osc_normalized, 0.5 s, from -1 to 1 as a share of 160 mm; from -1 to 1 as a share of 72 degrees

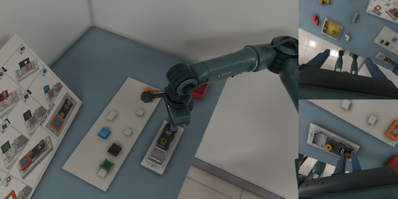R 390 -368 57, 0 0 -100, 43 -90 0, 18. L 507 89 328, 0 0 -100, 0 -100 0, 110. Base. Camera 393 62 739, 10 -59 -80, -98 -22 4

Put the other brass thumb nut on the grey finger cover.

[0.000, 0.000, 0.000, 0.002, 0.003, -0.766, 1.00, 0.000, 0.000, 0.000, 0.000, 0.000, 0.000, -1.00, 0.000, 0.000, 0.000]
